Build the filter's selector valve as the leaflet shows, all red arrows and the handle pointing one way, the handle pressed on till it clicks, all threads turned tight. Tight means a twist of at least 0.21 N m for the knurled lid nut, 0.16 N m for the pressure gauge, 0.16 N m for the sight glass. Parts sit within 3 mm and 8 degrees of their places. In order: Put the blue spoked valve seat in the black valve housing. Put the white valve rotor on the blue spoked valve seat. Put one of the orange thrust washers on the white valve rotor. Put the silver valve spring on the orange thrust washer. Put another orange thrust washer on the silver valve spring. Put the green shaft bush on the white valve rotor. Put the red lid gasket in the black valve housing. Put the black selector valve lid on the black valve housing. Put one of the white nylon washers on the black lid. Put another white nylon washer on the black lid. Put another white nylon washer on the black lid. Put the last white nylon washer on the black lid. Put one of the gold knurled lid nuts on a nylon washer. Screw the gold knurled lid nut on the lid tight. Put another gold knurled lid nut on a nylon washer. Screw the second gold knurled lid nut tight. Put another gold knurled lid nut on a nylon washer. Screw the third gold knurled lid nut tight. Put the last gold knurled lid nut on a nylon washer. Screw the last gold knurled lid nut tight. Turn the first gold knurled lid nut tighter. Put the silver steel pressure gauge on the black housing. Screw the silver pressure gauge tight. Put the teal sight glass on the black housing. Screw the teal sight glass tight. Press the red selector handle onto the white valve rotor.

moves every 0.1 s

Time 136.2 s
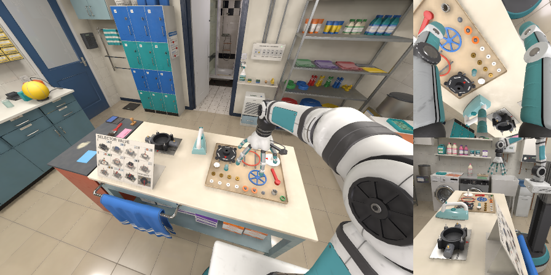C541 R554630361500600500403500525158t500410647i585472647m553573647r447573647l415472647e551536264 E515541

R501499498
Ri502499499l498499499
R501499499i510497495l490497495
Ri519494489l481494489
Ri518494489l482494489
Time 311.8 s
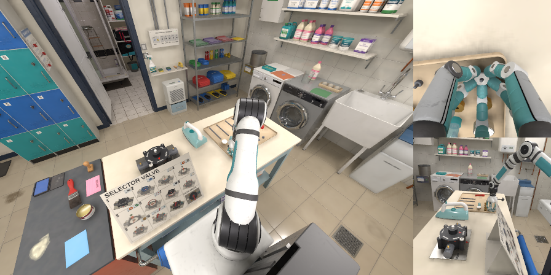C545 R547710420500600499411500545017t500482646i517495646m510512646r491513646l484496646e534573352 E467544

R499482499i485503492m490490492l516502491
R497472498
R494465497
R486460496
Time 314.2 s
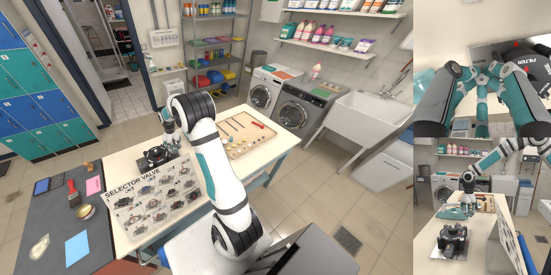C545 R442676402500600499413501549017t500482646i517493646m509513646r490513646l484495646e488557331 E467544

R469519494
R485522497
R497520499
R502512500i486505492r509490493
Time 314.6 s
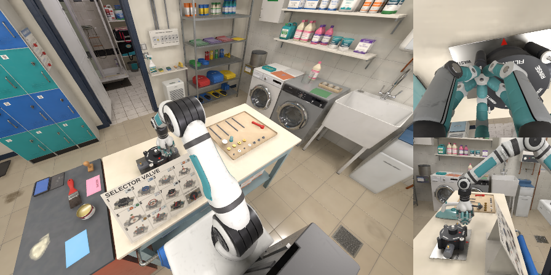C545 R434684400500600499413501549017t500482646i516493646m509513646r490513646l484495646e482563334 E467544

hold
hold
R501499499
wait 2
R502499500
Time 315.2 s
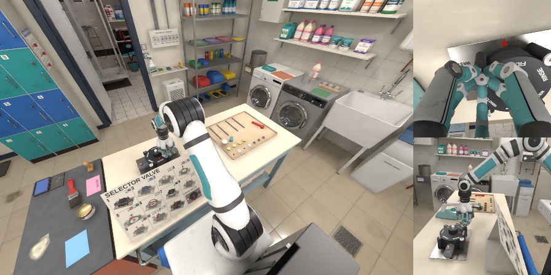C545 R433686400500600499413500549017t500482646i517495646m509513646r490513646l484495646e482563334 E467544

R503499500
hold
hold
hold
R501503500
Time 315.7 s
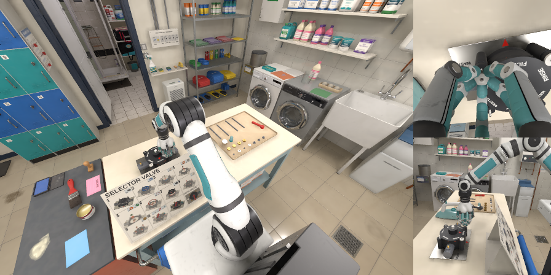C545 R434686400500600499413500549017t500482646i517495646m509513646r490513646l484495646e482563334 E467544

R501506500
R502508500
R502507500
R501506500
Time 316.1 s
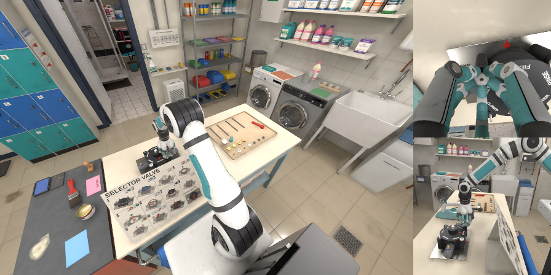C545 R434690400500600499413501549017t500482646i517495646m509513646r490513646l484495646e481565335 E467544

R501505500
R501503499
hold
Ri485502492m492489493
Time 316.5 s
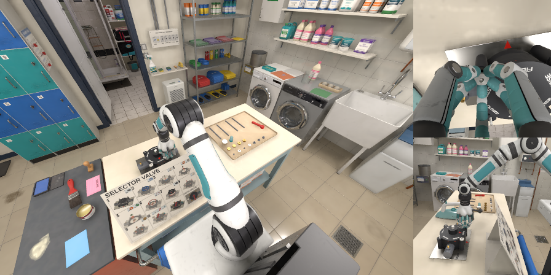C545 R434691400500600499413500549017t500482646i517495646m509513646r490513646l484495646e481565336 E467544

hold
Rt500508496i489502495m494492495r507492495l513501494
Rt500503498i496502498m498497498r502497498l504500498
Rt500499500i500501500m500501500r500501500l499500500
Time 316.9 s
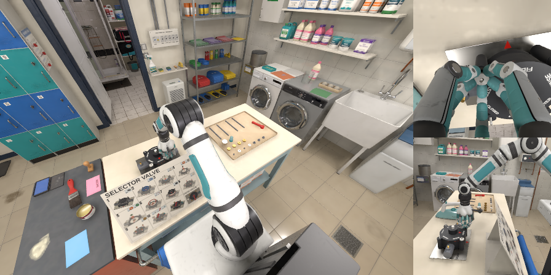C545 R434691400500600499413500549018t500482646i517494647m510513646r490513646l484495647e481565336 E467544

Ri501501500r500501500
Rt500499500m500501500r500501500
Ri501500499r500501499l500499499
Rt500497499i503499499m502502499r498502499l498499499
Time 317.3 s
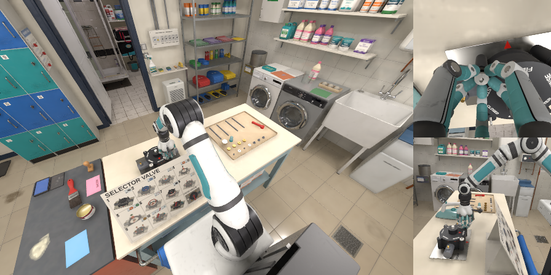C545 R434691400500600499413500549021t500480646i519494647m511514647r489515647l482494647e481565336 E467544

Rt500495500i505498500m504505500r496505500l494497500
Ri505498500l494498500
Rt500498501i503499501l496499501
Ri501500500m501502500
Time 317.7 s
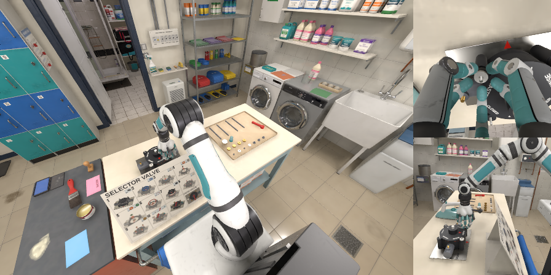C545 R434691400500600499413500549032t500476646i523492647m514519647r485519647l477492647e481565336 E467544

hold
hold
R501490500i499500500r501500500l501500500
R504480500
R515476503
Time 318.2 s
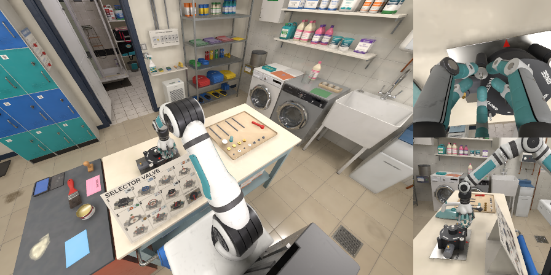C545 R434687400500600499413500549032t500476647i523493647m514519646r486520647l477492647e482563334 E467544

R529478505
R542484508500499500500
R550490510
R554495511500498500500
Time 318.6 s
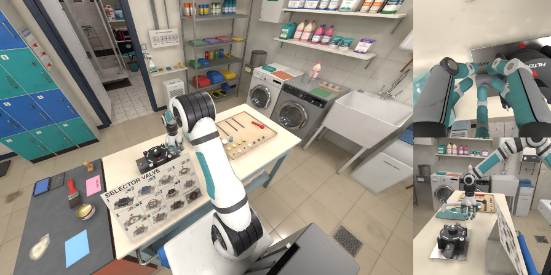C544 R447681403499600499412500548032t500476647i523493647m514519646r486520647l477492647e491557333 E467544

R554497511500497500500
R553498510
R553499510500498499500
R554500510500497499500
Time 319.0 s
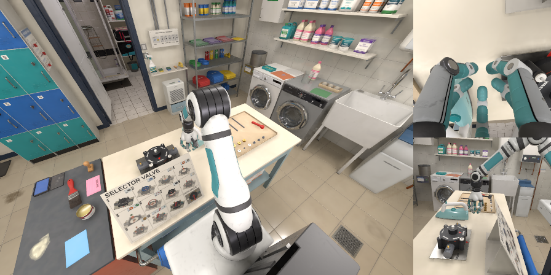C545 R470680408499600499411500546032t500476647i523493647m514519646r486520647l477492647e501554334 E467544

R554501510500497500500
R553501510500497500500
R553501511
R553502511500498499500
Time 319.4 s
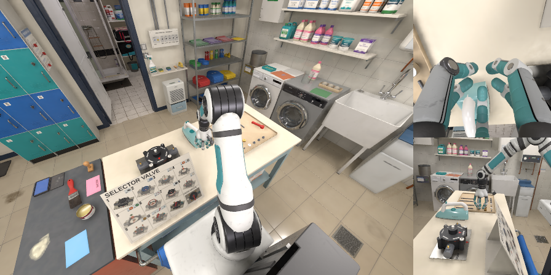C545 R495681414499600499409500542032t500476647i523493647m514519646r486520647l477492647e510554336 E467544

R553503510500497499500
R552503510500497499500
R553504510500498500500
R553504510501498500500
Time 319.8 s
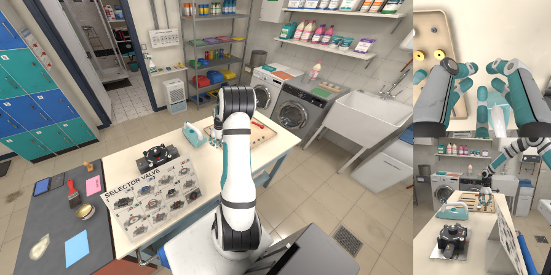C545 R518683419499600498407500538032t500476647i523493647m514519646r486520647l477492647e519557340 E467544

R552505510501497499500
R552506509500497499500
R552509509500498499500
R550513509500498500500
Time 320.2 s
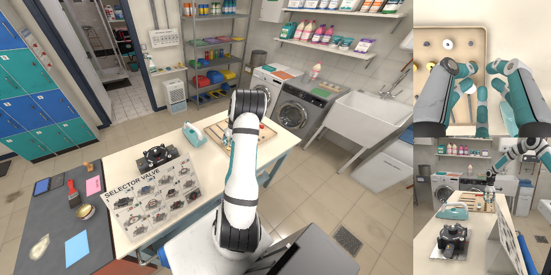C545 R540686424500600498406500534032t500476647i523493647m514519646r486520647l477492647e529561344 E467544

R547518509500498500500
R540526507501498499500
R530531505
R516529502
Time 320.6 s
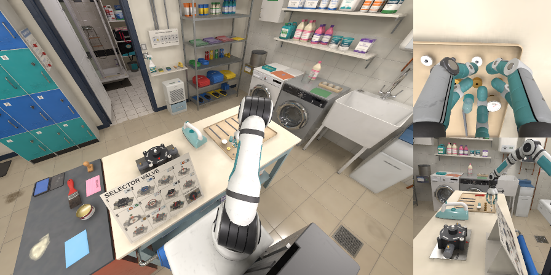C545 R557697427500600498405500532032t500476647i523493647m514519646r486520647l477492647e538571350 E467544

R506522500
R501511499
hold
hold
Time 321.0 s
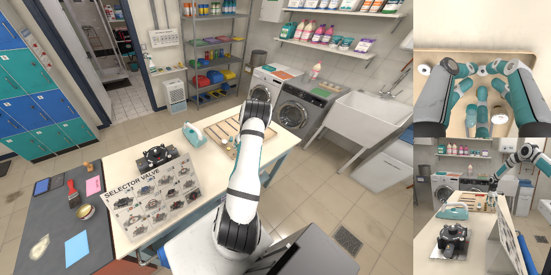C545 R559703428500600499405500532032t500476647i523493647m514519646r486520647l477492647e539575352 E467544

hold
R499499499
hold
R498499498
R498499498
hold
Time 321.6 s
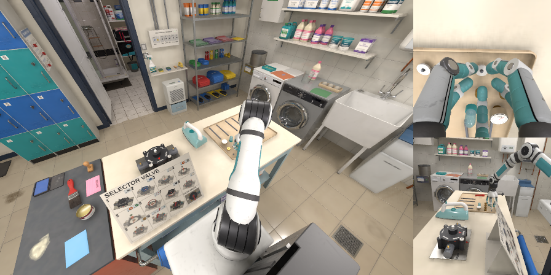C545 R558703428500600499405500532032t500476647i523493647m514519646r486520647l477492647e539575352 E467544

hold
R499505499
R499512499
R499516499
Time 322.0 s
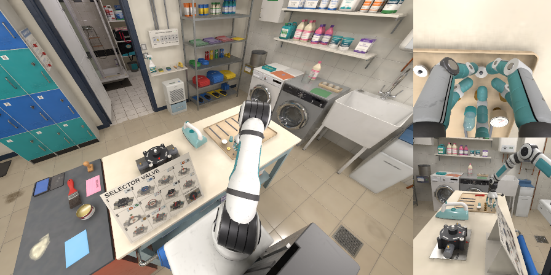C545 R558706428500600499405500532032t500476647i523493647m514519646r486520647l477492647e539576354 E467544

R499515499
R500509499
R500502499
hold
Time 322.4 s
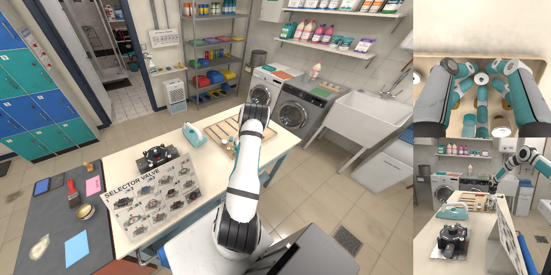C545 R558710428500600499405500532032t500476647i523493647m514519646r486520647l477492647e539579355 E467544

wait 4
R500499498
hold
hold
R500499499
Rt500502500i499501500m499499500r501498500l502501500
Rt500505500i495502500m497496500r503496500l505502500
Rt500505500l505502500
Rt500505500i495501500m497496500r503496500l506502500
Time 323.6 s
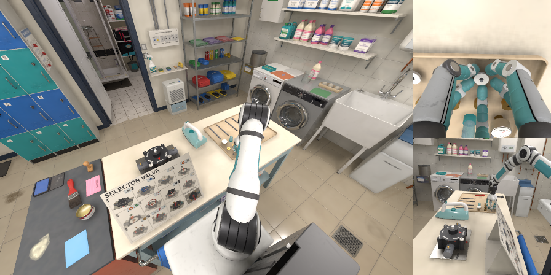C545 R558710428500600499405500532025t500480647i520494647m512517647r488517647l481494647e539579355 E467544

Rt500505500i495501500m497496500r503495500l506502500
Rt500505500i495501500m497496500l506502500
Rt500500499i499500499m497496500r500499499l501500499
Rt500505497i494502496m497495497r504494496l507502496
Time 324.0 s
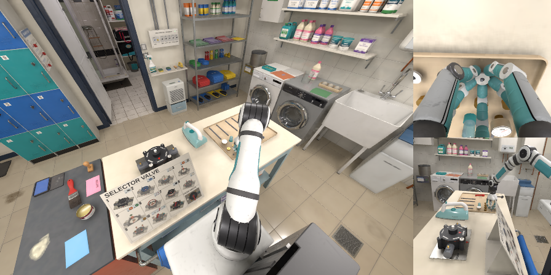C545 R558710428500600499405500532020t500482648i517494648m511515648r489515648l483495648e539579355 E467544

Rt500509495i488504493m493491493r507489493l513504492
Rt500513494i484506491m491488491r510486491l517506490
Rt500512494m491488491
Ri486506492m492488492l517505490
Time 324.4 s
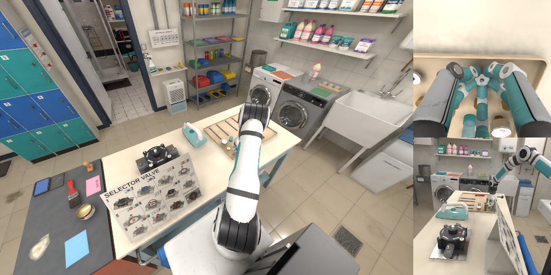C545 R558710428500600499405500532018t500484647i515494646m510514646r490514647l484496647e539579355 E467544

hold
Rl517504491
hold
R500497499
R500490499
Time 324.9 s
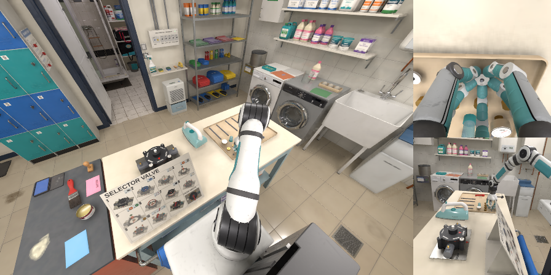C545 R558710428500600499405500532018t500484647i516494646m510514646r490514647l484495647e539579355 E467544

R499481498
R497471497500499500500
R492463497500498500500
R482459495500497500500
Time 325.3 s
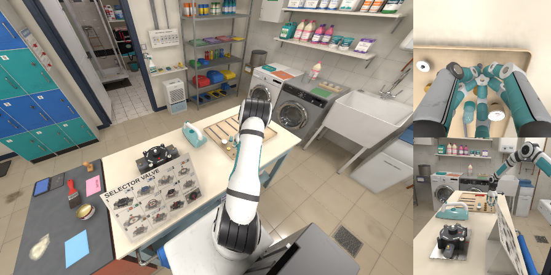C545 R557699427500600499405500530018t500484647i516494646m510514646r490514647l484495647e538572351 E467544

R472460492500495500500
R462465490500492500500
R455472488499489500500
R450479486499488501500
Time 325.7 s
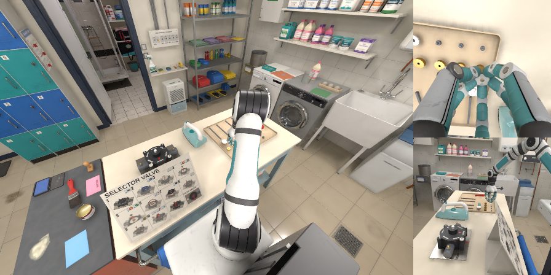C545 R544686424500600499402501522018t500484647i516494646m510514646r490514647l484495647e529561343 E467544

R448483486500489501500i487507493m491488492l517503490
R448487486500489500500
R447490487500488500500
R446491488500488501500
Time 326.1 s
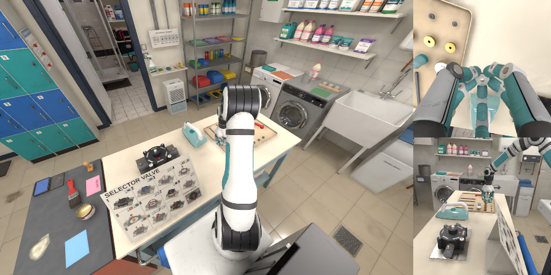C545 R519679418501600499400501502018t500484647i516495647m509514646r490514647l485495647e520554337 E467544

R446492490500488501500
R445493493499489500500
R445494496499489500500
R445495498500488501500
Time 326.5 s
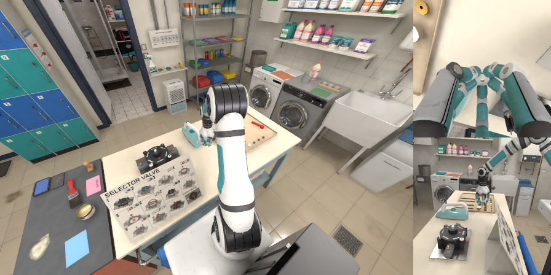C545 R495676415501600499401501485018t500484647i516495647m509514646r490514647l485495647e510553335 E467544

R445496499500488501500
R445496502500489501500
R446497504500489501500
R446497506500488501500
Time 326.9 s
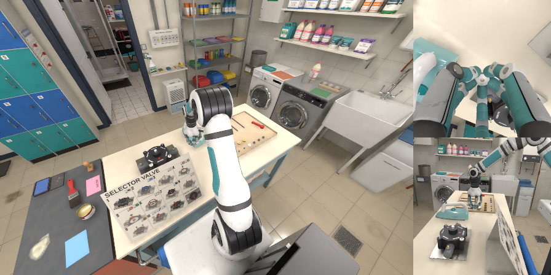C545 R472675416501600499405501468018t500484647i516495647m509514646r490514647l485495647e500556336 E467544

R446498507500488500500
R446499510500489500500i486505492m492487491l516505490
R446499511500489501500
R447500512500488501500
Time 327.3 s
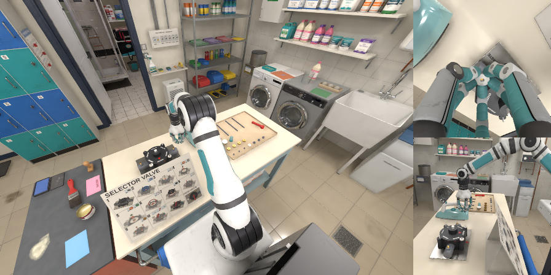C545 R448675419501600499412501452018t500484647i516494647m510514646r490514647l485495647e489565340 E467544

R447501512500489501500
R447503511501491501500
R449506511501492501500
R457512509
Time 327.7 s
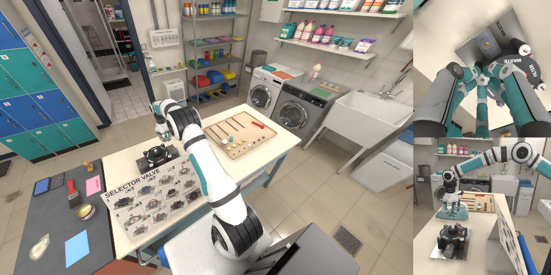C545 R425676424501600499420501440018t500484647i516494647m510514646r490514647l485496647e478579345 E467544

R468519507500498501500i487507492l516503491
R483522504
R495520502
R501511500
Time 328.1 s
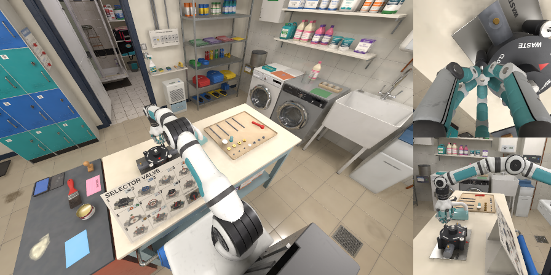C545 R416685426501600499421500438018t500484647i516494647m510514646r490514647l485495647e472592348 E467544

R502503499
hold
hold
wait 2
R503500500
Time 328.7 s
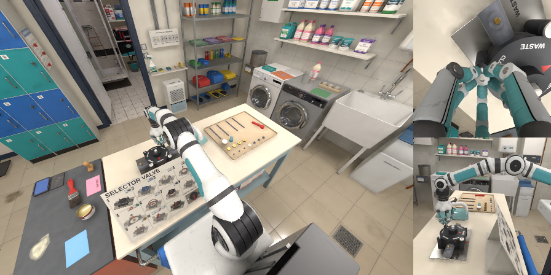C545 R416686426501600499421500438018t500484647i516494647m510514646r490514647l485495647e472592348 E467544

hold
hold
hold
R502502500
